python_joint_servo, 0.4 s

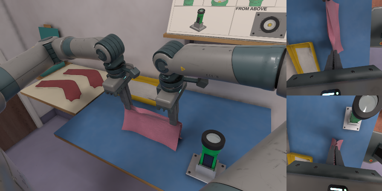R joints 105 29 -99 117 -89 80 -9, 548 -66 118, 16 3 -99, -98 -12 -17, 3. L joints 90 33 -80 123 85 -100 7, 524 127 119, 17 2 -98, -98 -13 -17, 3. Torso joints 583. Base. Camera 143 -286 560, 62 53 -58, 61 -79 -8
right.servo_j([1.826, 0.499, -1.733, 2.040, -1.555, 1.393, -0.154])
right.gripper.move(0.003)
left.servo_j([1.567, 0.570, -1.394, 2.148, 1.486, -1.747, 0.115])
left.gripper.move(0.003)
torso.move(0.583)
base.move(0.000, 0.000, 0.000)

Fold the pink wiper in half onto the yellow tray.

right.servo_j([1.888, 0.337, -1.703, 1.891, -1.644, 1.384, -0.126])
right.gripper.move(0.000)
left.servo_j([1.684, 0.731, -1.418, 2.130, 1.407, -1.714, -0.065])
left.gripper.move(0.000)
